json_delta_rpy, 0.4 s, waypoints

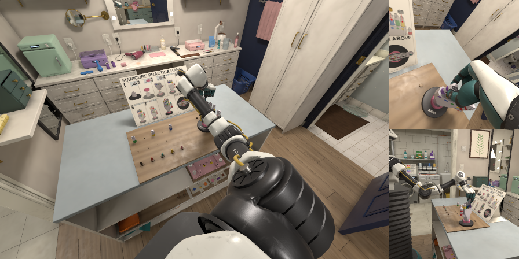R 469 -609 198, 1 -1 -100, 14 -99 2, 4, tips 15 33 123, 16 58 125, 7 45 63, -10 43 56, -22 41 51. Base. Head -48 46. Camera 54 -63 678, 45 -52 -73, -74 -67 1

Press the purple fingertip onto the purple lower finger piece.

{"arm": {"position": {"x": 1.2, "y": -0.3, "z": 3.0}, "rotation": {"roll": 0.5, "pitch": 0.5, "yaw": 0.0}, "grip": 0.00, "thumb": {"thumb_x": 2.8, "thumb_y": 26.4, "thumb_z": -10.7}, "index": {"index_x": 5.2, "index_y": -27.4, "index_z": -13.5}, "middle": {"middle_x": 0.0, "middle_y": 0.0, "middle_z": -0.2}, "ring": {"ring_x": -0.4, "ring_y": -0.4, "ring_z": -0.5}, "little": {"little_x": 0.7, "little_y": -0.7, "little_z": 0.2}}, "base": {"forward": 0.0, "left": 0.1, "turn_left": 0.0}, "head": {"pan": 0.2, "tilt": 0.0}}
